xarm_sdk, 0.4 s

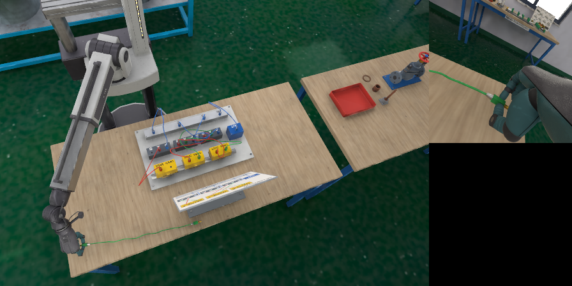R 810 -352 854, 7 20 -98, 99 -16 4, 0, tips 18 35 104, 19 58 104, 7 32 73, -8 29 66, -17 31 58. Base. Camera 1108 41 2276, -38 23 -90, 36 93 9
arm.set_servo_cartesian([809.7, -351.7, 853.8, 177.7, -12.3, 81.5])
arm.set_gripper_position(0)
arm.move_thumb(18.4, 34.7, 103.6)
arm.move_index(18.8, 58.3, 104.1)
arm.move_middle(6.7, 32.1, 72.8)
arm.move_ring(-8.2, 29.1, 65.9)
arm.move_little(-17.0, 30.9, 57.9)
base.move(0.0, 0.0, 0.0)

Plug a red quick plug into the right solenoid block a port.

arm.set_servo_cartesian([753.0, -425.3, 857.7, 177.9, -11.9, 77.5])
arm.move_thumb(18.2, 36.7, 101.9)
arm.move_index(19.3, 55.3, 102.8)
arm.move_middle(6.6, 31.7, 73.7)
arm.move_ring(-8.2, 29.0, 65.0)
arm.move_little(-16.3, 31.0, 58.7)
base.move(0.1, 0.1, 0.0)
